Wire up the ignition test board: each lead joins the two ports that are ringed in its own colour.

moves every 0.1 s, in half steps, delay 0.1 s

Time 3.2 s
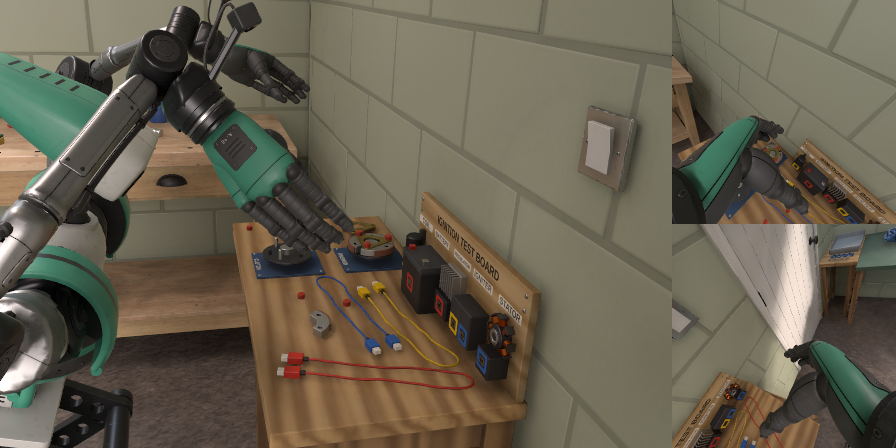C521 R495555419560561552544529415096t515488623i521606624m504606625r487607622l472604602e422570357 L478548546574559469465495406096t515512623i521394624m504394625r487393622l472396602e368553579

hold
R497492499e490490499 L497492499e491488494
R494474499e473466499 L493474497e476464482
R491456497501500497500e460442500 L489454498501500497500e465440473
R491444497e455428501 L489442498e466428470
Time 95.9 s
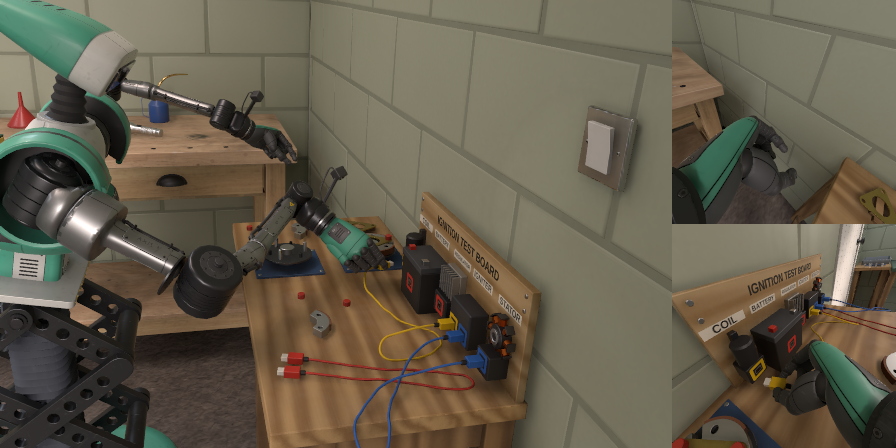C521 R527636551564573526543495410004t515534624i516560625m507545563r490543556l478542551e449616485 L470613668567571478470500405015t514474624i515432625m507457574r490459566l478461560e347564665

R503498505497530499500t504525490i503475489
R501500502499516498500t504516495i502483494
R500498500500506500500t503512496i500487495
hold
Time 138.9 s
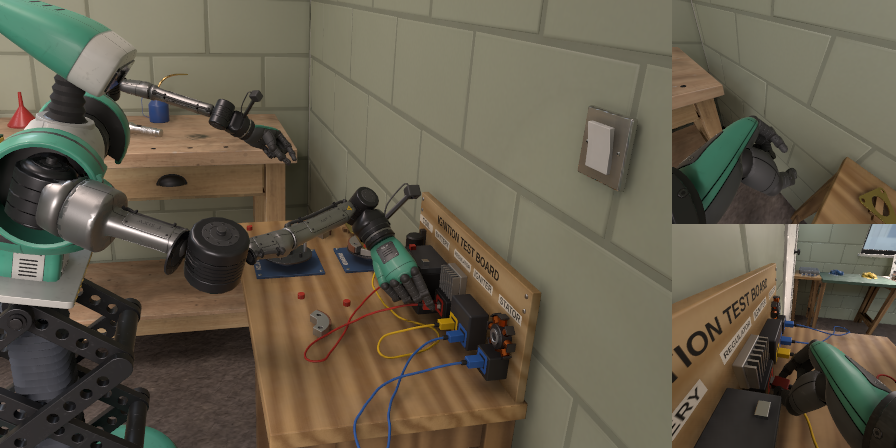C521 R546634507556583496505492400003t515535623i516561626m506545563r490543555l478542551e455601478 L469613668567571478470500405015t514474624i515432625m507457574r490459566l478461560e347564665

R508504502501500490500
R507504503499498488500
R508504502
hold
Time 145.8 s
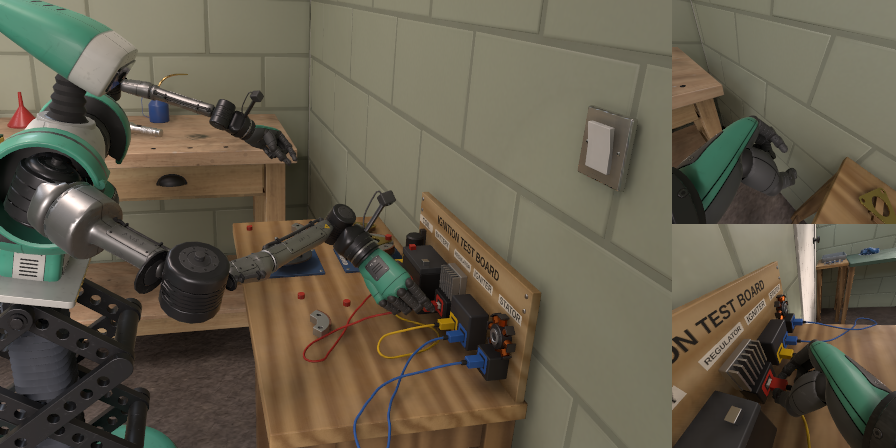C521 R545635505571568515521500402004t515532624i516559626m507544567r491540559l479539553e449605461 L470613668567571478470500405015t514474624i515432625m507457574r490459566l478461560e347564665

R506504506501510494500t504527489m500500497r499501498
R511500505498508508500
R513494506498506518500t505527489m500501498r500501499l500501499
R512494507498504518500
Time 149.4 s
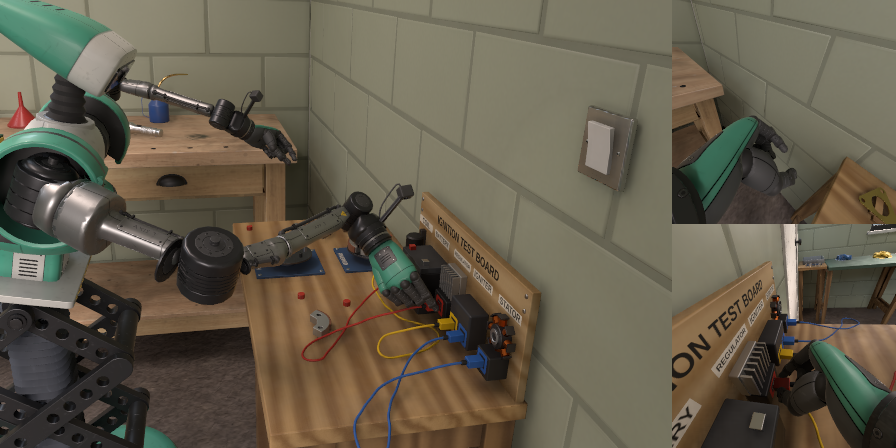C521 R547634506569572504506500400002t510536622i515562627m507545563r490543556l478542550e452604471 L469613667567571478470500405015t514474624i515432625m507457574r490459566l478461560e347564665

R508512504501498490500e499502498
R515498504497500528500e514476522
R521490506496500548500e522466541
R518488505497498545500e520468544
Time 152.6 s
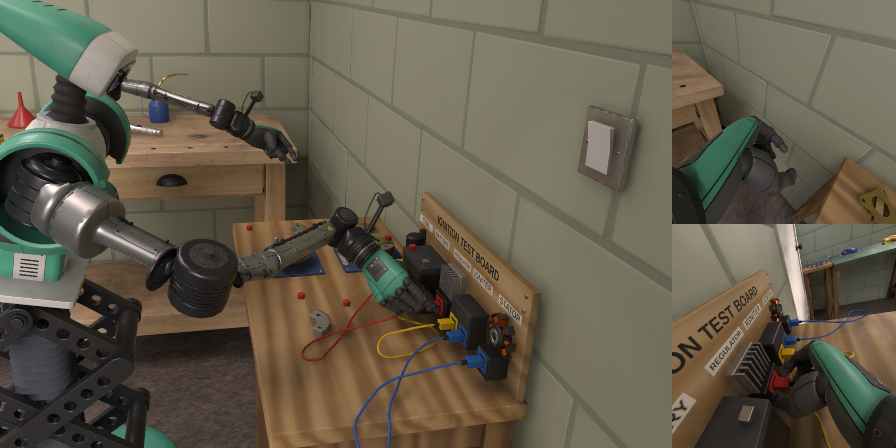C521 R547635507579561507509500400013t515527624i515567625m507544573r490541562l479539557e451606467 L470613668567571478470500405015t514474624i515432625m507457574r490459566l478461560e347564665

Ri500499500r500500502
Rm500500501r500500502l500500501
R496496498
R486478497r500499501
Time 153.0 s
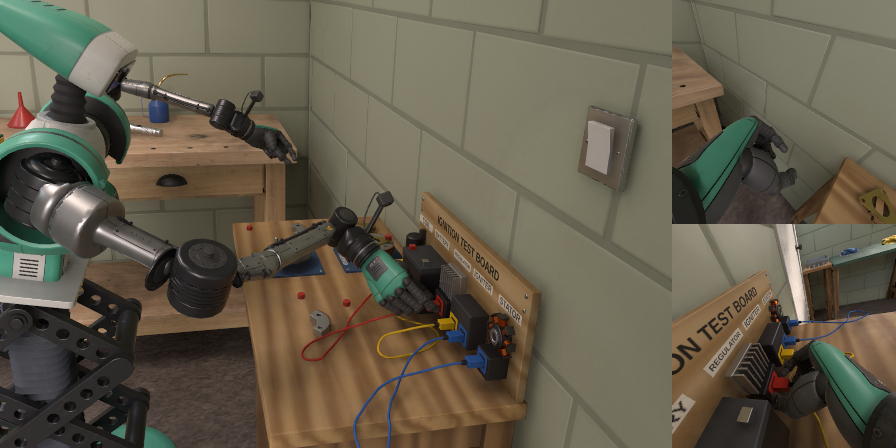C521 R547634506579561507508500400016t515525625i515568625m506544574r490541565l478539559e450606466 L470613668567571478470500405015t514474624i515432625m507457574r490459566l478461560e347564665

R477462491t500501500
R473452470499498503500
R475452444499494503500
R484460417501490504500e469472417
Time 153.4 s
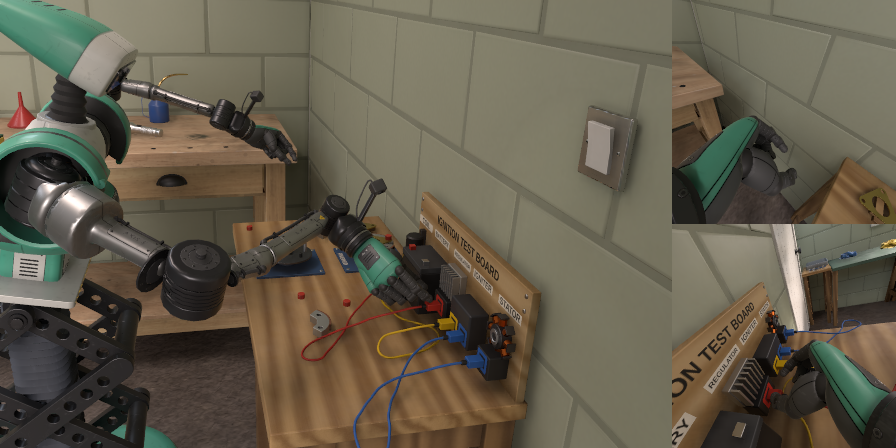C521 R542626502578562507509500400015t516525625i515568625m506544574r490540566l478539559e449605461 L470613668567571478470499405015t514474624i515432625m507457574r490459566l478461560e347564665

R492472402500488507500e460470414
R500486406500488507500e459476427
R503504421499490506500e462484443
R502516446498492504500
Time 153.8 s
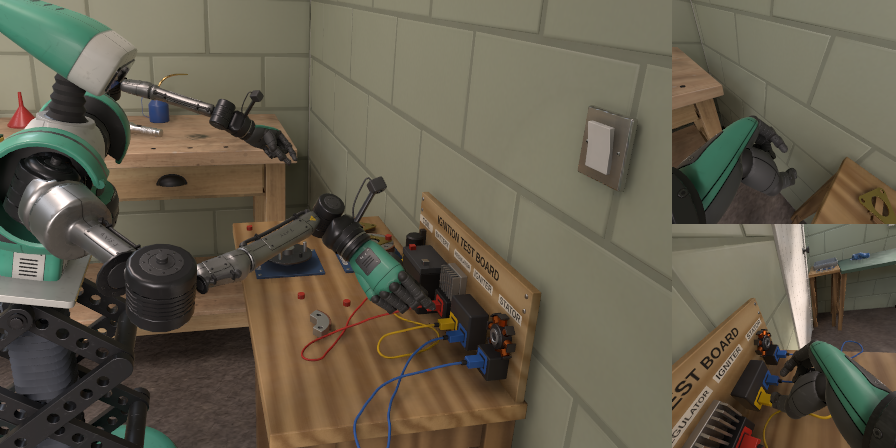C521 R540622483575565514518500402015t516526625i515568625m506544574r490540566l478539559e441599444 L469613667567571478470500405015t514474624i515432625m507457574r490459566l478461560e347564665

R501522468498494504500
R500516486
hold
hold
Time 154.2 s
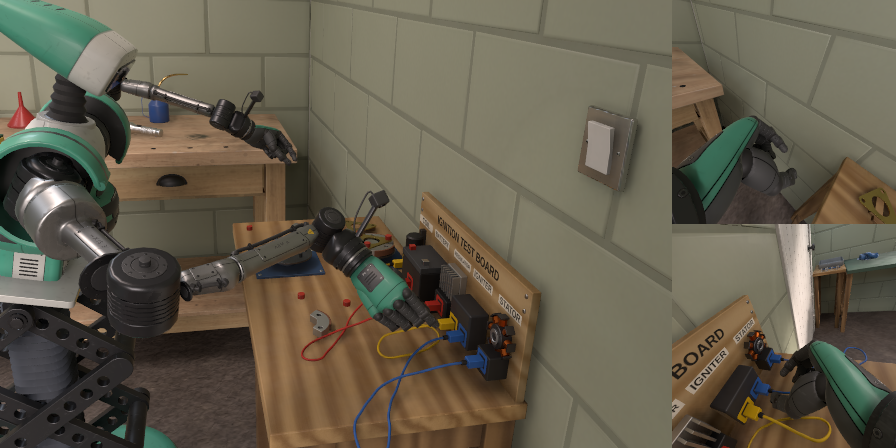C521 R541625477573566515521499402015t516526625i515568625m506544574r490540566l478539559e437598439 L470613668567571478470499405015t514474624i515432625m507457574r490459566l478461560e347564665

R500500500
Rt500499500i500501500
R508504502
R517508503
R526514507
R532518508
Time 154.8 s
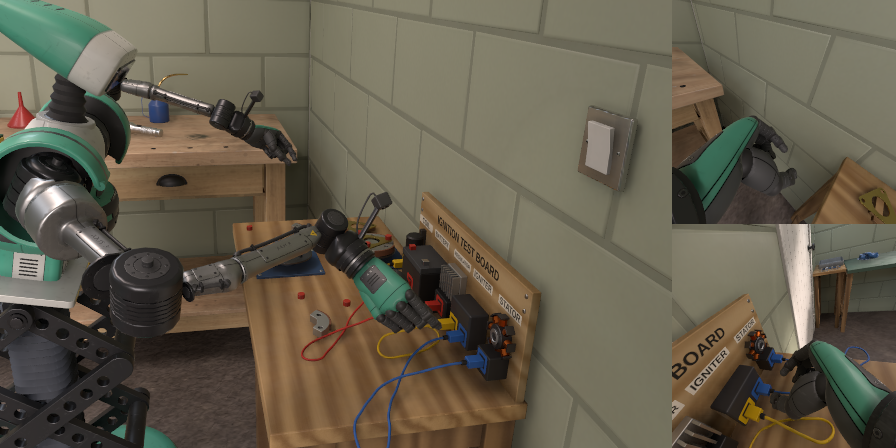C521 R543627478573566515521499402017t515525625i516569625m506544574r490540566l478539559e439599441 L470613668567571478470500405015t514474624i515432625m507457574r490459566l478461560e347564665

R533522507
R530524506
R522522504502500499500
R514520503
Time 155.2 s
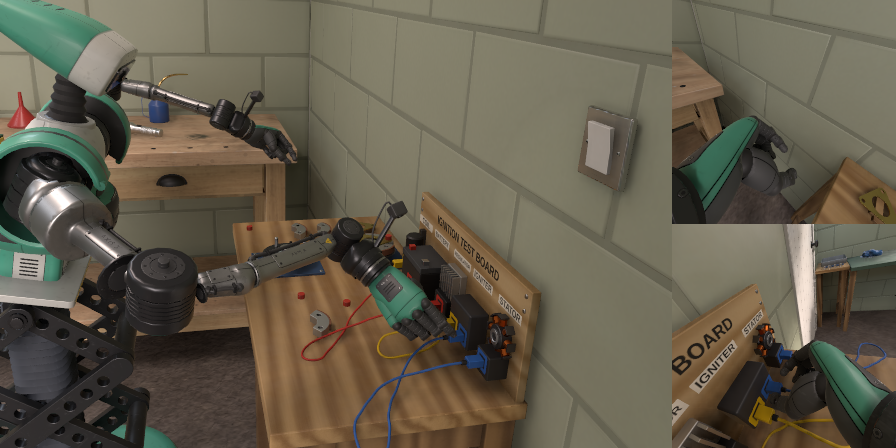C521 R550632479573567515521499402017t515525625i516569625m506544574r490540566l478539559e442602446 L470613668567571478470500405015t514474624i515432625m507457574r490459566l478461560e347564665

R507516500
R503514501
hold
Rt499500500
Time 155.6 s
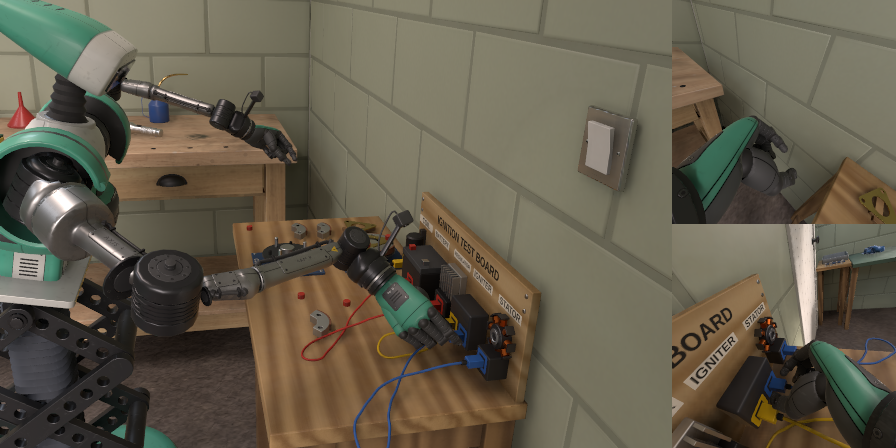C521 R552635479573566516521500402016t516525624i516569625m506544574r490540566l478539559e442603447 L470613668567571478470500405015t514474624i515432625m507457574r490459566l478461560e347564665

Rt499503500i500497500
Rt499505500i500495500
hold
Rt500504500i500495500
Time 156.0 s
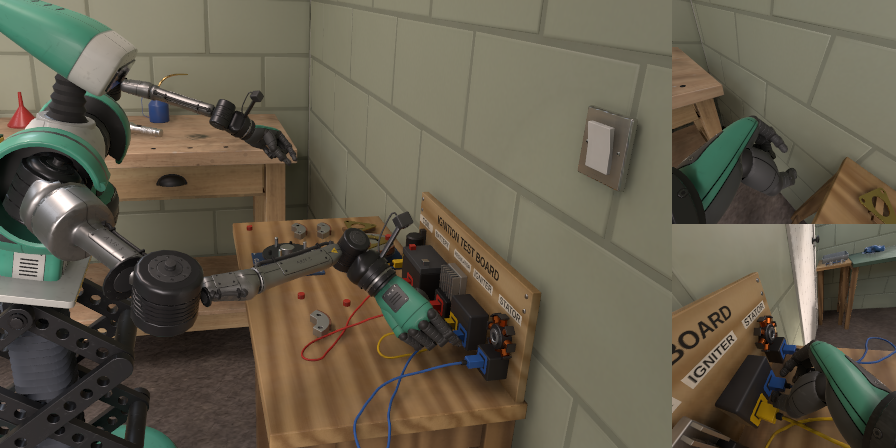C521 R551635479573566516521500402012t515528624i516567626m506544574r490540566l478539559e442603447 L470613668567571478470500405015t514474624i515432625m507457574r490459566l478461560e347564665

Rt500504500i500495500
Rt500504500i500495500
Rt500500499i500498500
Rt501512496i502487496m500500499r500500499
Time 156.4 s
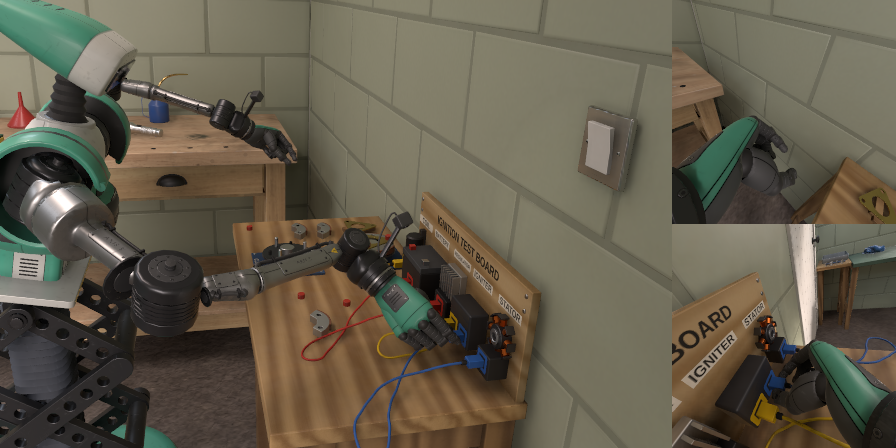C521 R551635479573566516521500402006t515532625i516562626m506544574r490540566l478539559e442603447 L470613668567571478470500405015t514474624i515432625m507457574r490459566l478461560e347564665

Rt502523492i504477491m500500497r500500497l501500498
Rt503531488i505470486
Ri505471486m500500497r500500497l501501497
Rm500500497r500500497
Rm500500497l500500498
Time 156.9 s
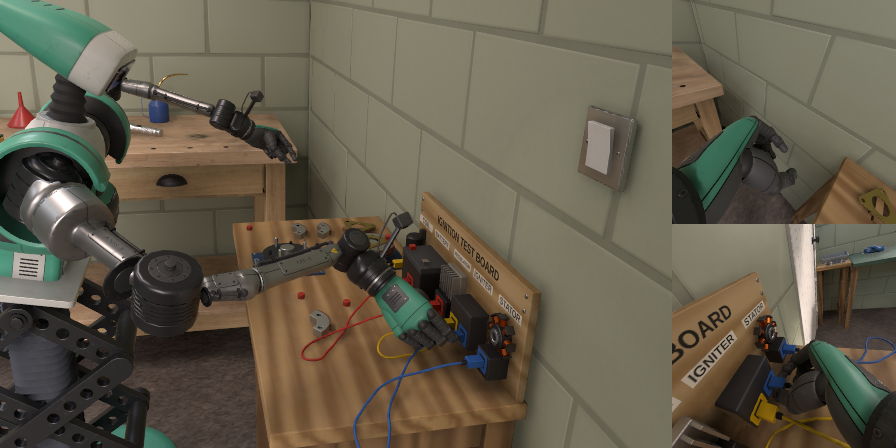C521 R551635479573566516521500402003t515534624i517560626m506544571r490540563l479540557e442603447 L470613668567571478470500405015t514474624i515432625m507457574r490459566l478461560e347564665

R500500500m500500497r500500497l500500498
hold
Rt504530487m500500497r500501497l500501498
R505498504499510506500
R507498507498518508500m500500497r500501498l500501498
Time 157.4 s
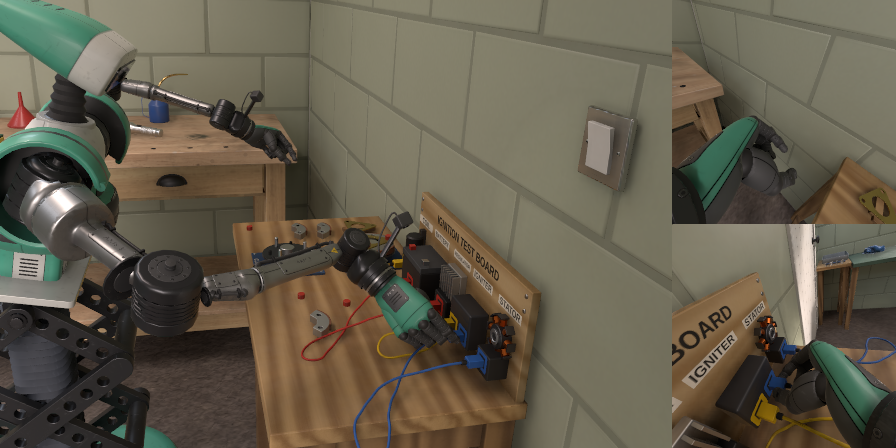C521 R552635479573566516521500402003t515534624i516560625m506544567r490540559l479540554e442603447 L470613668567571478470500405015t514474624i515432625m507457574r490459566l478461560e347564665

R507504507501514494500e514502522
R508510504502506482500i506470486m500500497r499501499l500501498e499506503
R511504502499500498500
R517494503496500527500
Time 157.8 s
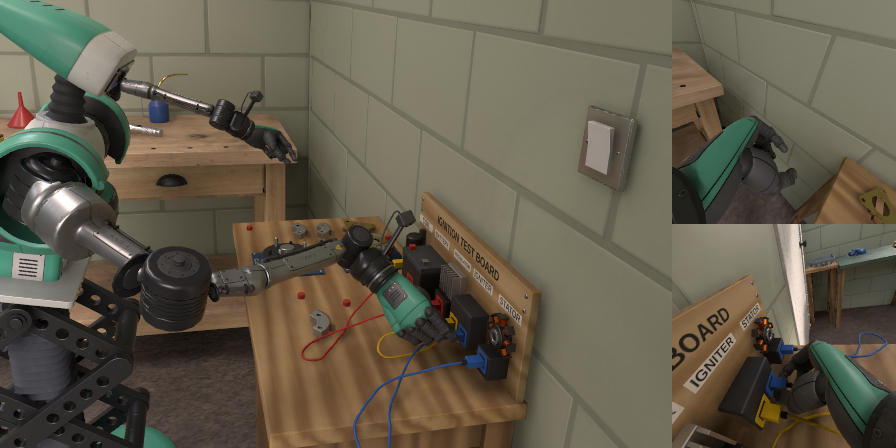C521 R552635480577564509512500401003t513534624i515560626m506544564r490541557l478542552e444604451 L469613668567571478470499405015t514474624i515432625m507457574r490459566l478461560e347564665

R521488503494500542500t506528488m500501499r500501499
R521486506495500539500
R515494504500498507500
R508504502504498473500
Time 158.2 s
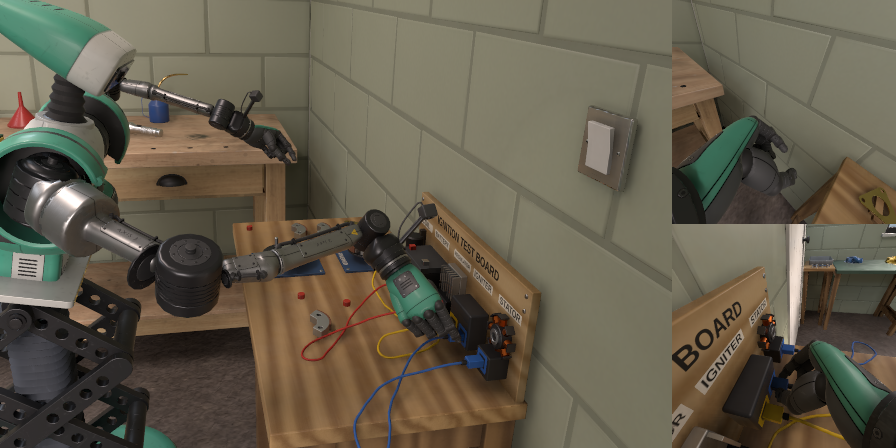C521 R553634480559580507512500401003t511534624i515561626m506545562r490542556l478542551e449600458 L469613668567571478470500405015t514474624i515432625m507457574r490459566l478461560e347564665

R506512501505498461500t508528488r500501500
R506514501506498462500e482514473
R509512503503498476500
hold
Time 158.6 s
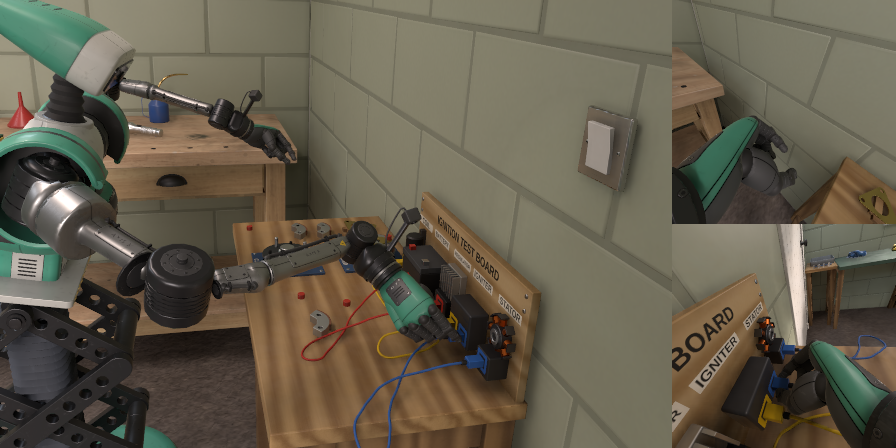C521 R552634480575566509512500401003t511535623i515561626m506545562r490543556l478542551e445603452 L469613667568570478470500405015t514474624i515432625m507457574r490459566l478461560e347564665

hold
R506504501
R500502500500500500500t505521492i504476490
R501500502t501508498i501492498
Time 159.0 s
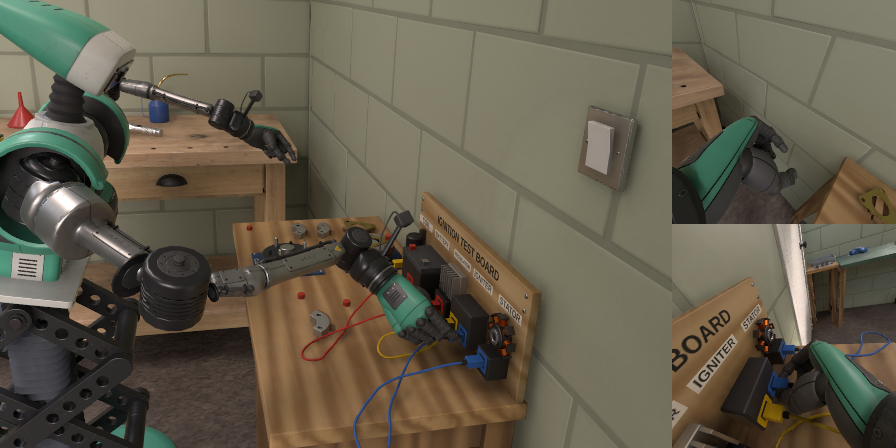C521 R552634480577563510512500401003t511535623i515561626m506545562r490543556l478542551e444603451 L469613668568570478470500405015t514474624i515432625m507457574r490459566l478461560e347564665

R503498501t498500500i497500500
Rt498499500i492502500
Rt500498499i497501499
Rt501498500i499502499
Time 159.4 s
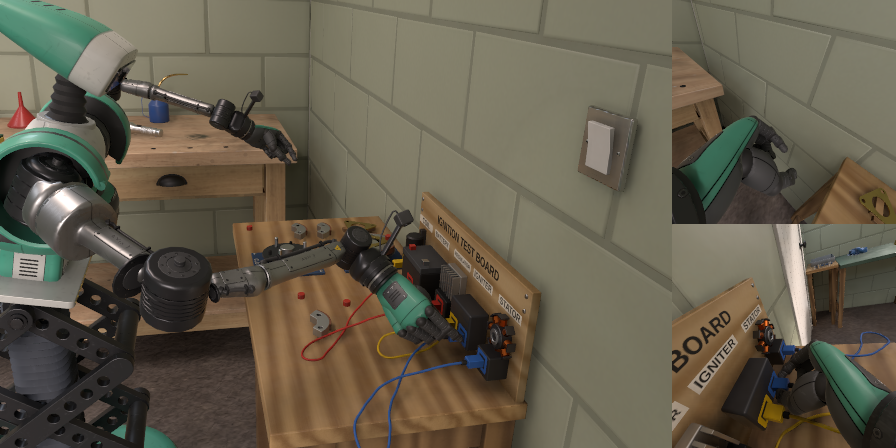C521 R552634480577563509512500401006t510533624i516563627m506545562r490543556l478542551e444603451 L469613668567571478470500405015t514474624i515432625m507457574r490459566l478461560e347564665

Rt501494500i499505499m500500502r500499501l500499501
Rt503493500i499506499r500500503
Rt504492501i500503500m500500505r500499504l501498505
Rt504493501m500500506r500499503l500499503
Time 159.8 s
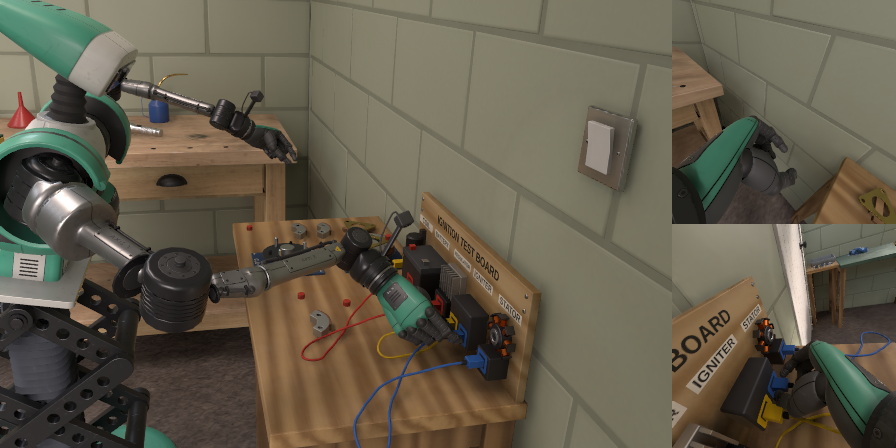C521 R552634480577563509512500401011t512530623i515568625m506545564r490542557l478541552e444603451 L470613668567571478470500405015t514474624i515432625m507457574r490459566l478461560e347564665

Rt503494501m500500506r500497504l501499506
Rt502494501i500499500m500501504r500498504
R496496501m500498504l501499504
R486480500m500499504r500500502
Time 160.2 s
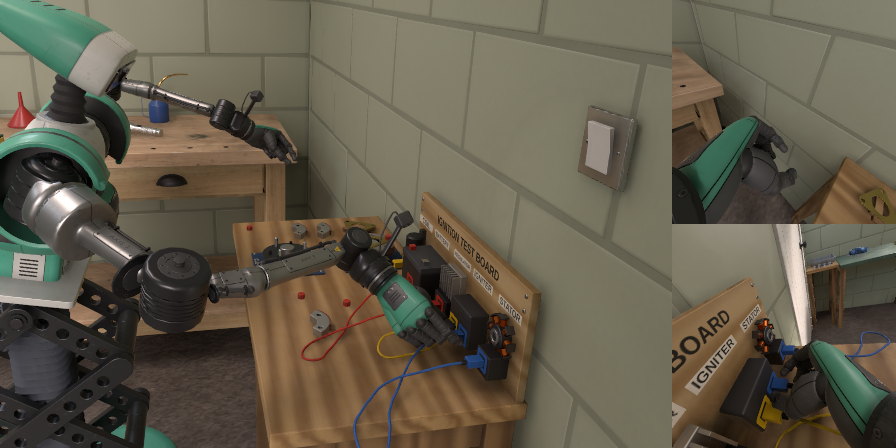C521 R552634480577563510512500401015t517526624i515569626m507545570r490540562l479540557e444603450 L470613667567571478470500405015t514474624i515432625m507457574r490459566l478461560e347564665

R476460497t498496501r500500502
R465446490500496500500r500500502
R455440487500492500500t498502500
R443438483500488500500t499504500
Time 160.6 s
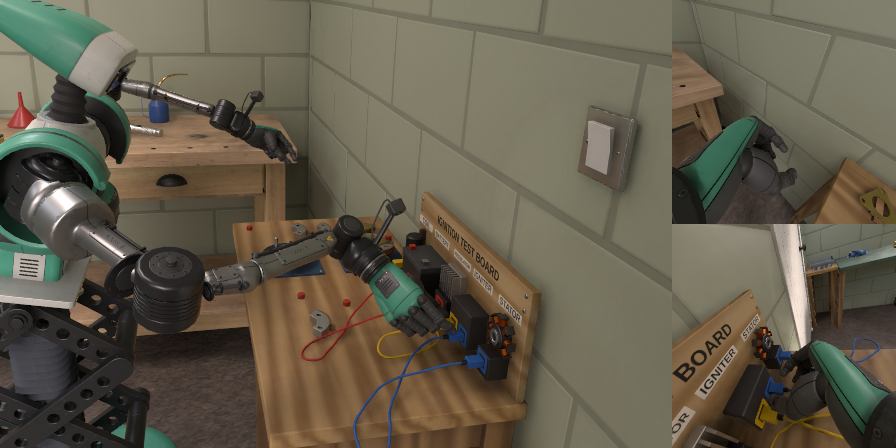C521 R548627479577563510514500401020t516521625i515568626m507544574r490540565l479539559e442601446 L470613668567571478470499405015t514474624i515432625m507457574r490459566l478461560e347564665

R436434483500486500500
R430434482500486500500e450460439
R430436482500486500500
R437442482501488502500
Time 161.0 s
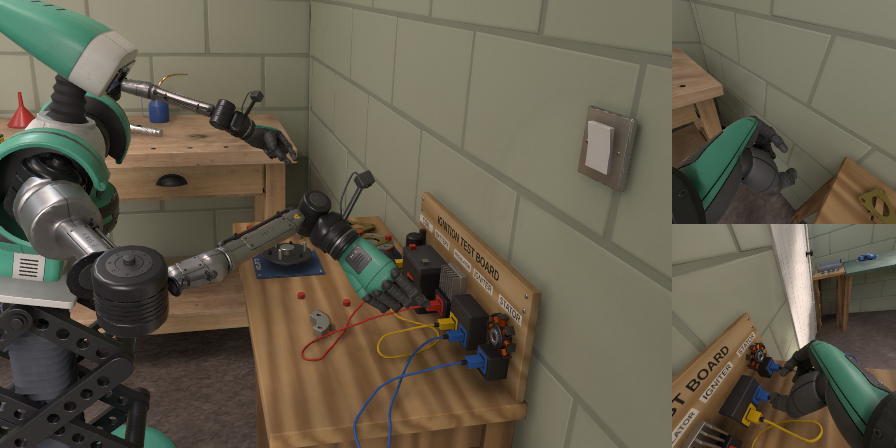C521 R534614476576563517523500403016t515525625i515568626m507544574r490540566l479539559e433595433 L470613668567571478470499405015t514474624i515432625m507457574r490459566l478461560e347564665

R447454485501488502500
R460464490500490500500
R473474492498492501500
R487486494
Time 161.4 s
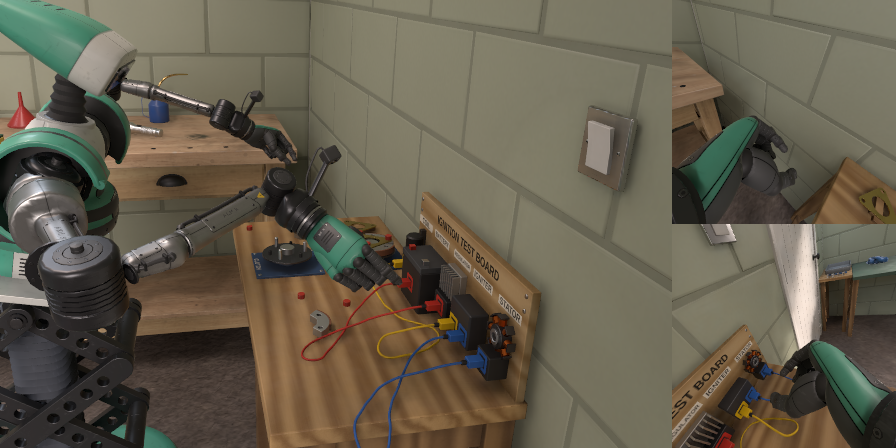C521 R523604473574563524531500405016t515525625i515568626m507544574r490540566l479539559e423588425 L469613668567571478470500405015t514474624i515432625m507457574r490459566l478461560e347564665

R496494498500498500500
hold
hold
hold
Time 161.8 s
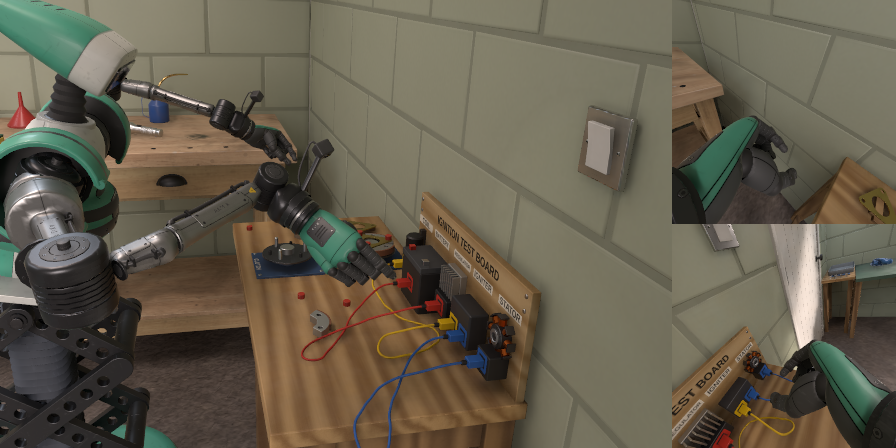C521 R521602473573563525533500406016t515525625i515568626m507544574r490540566l479539559e421587423 L470613668567571478470499405015t514474624i515432625m507457574r490459566l478461560e347564665

hold
hold
hold
hold
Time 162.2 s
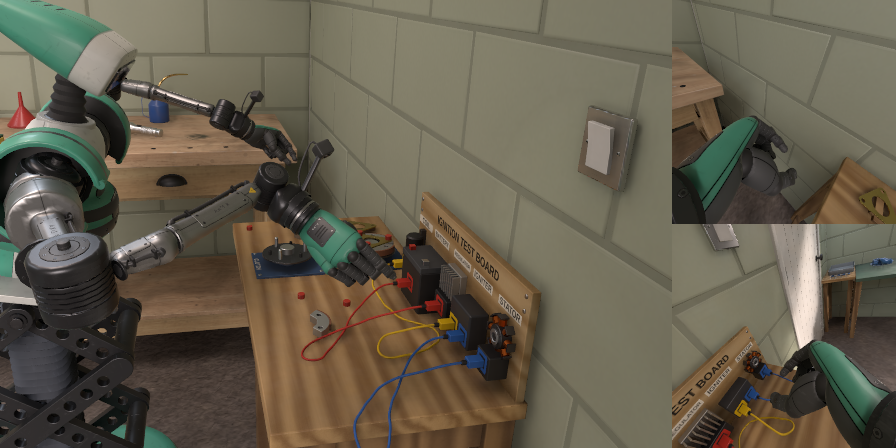C521 R521602473573563525533500406016t515525625i515568626m507544574r490540566l479539559e421587423 L470613668567571478470500405015t514474624i515432625m507457574r490459566l478461560e347564665

hold
hold
hold
hold
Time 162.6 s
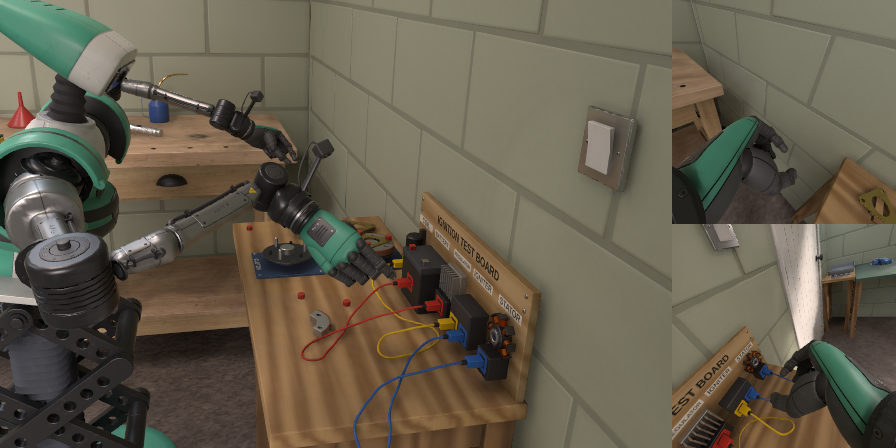C521 R521602473573563525533500406016t515525625i515568626m507544574r490540566l479539559e421587423 L470613668567571478470500405015t514474624i515432625m507457574r490459566l478461560e347564665

done
